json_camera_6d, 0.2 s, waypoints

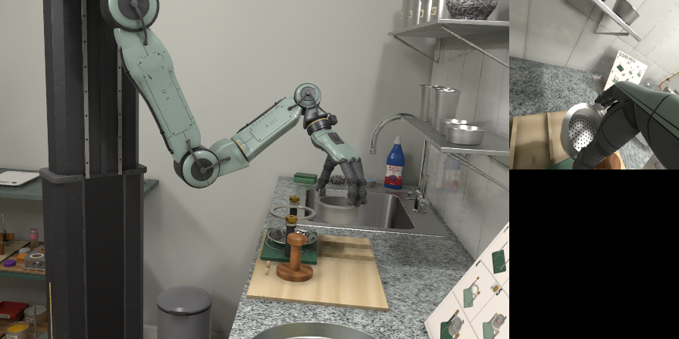R 222 60 1392, -5 98 22, 64 19 -74, 115, tips 19 -12 148, 27 127 149, 5 125 150, -16 121 145. Base. Camera 1466, 5 -97 -22
{"arm": {"position": [0.222, 0.060, 1.392], "rotation": [0.764, -0.104, 0.637, 0.643, 0.194, -0.740], "gripper": 0.115, "thumb": [0.019, -0.012, 0.148], "index": [0.027, 0.127, 0.149], "middle": [0.005, 0.125, 0.150], "ring": [-0.016, 0.121, 0.145]}, "base": [0.000, 0.000, 0.000]}

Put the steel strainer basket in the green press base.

{"arm": {"position": [0.202, 0.054, 1.408], "rotation": [0.686, -0.125, 0.716, 0.726, 0.181, -0.664], "gripper": 0.104, "thumb": [0.020, 0.020, 0.153], "index": [0.026, 0.106, 0.154], "middle": [0.005, 0.116, 0.151], "ring": [-0.016, 0.121, 0.145]}, "base": [0.000, 0.000, 0.000]}
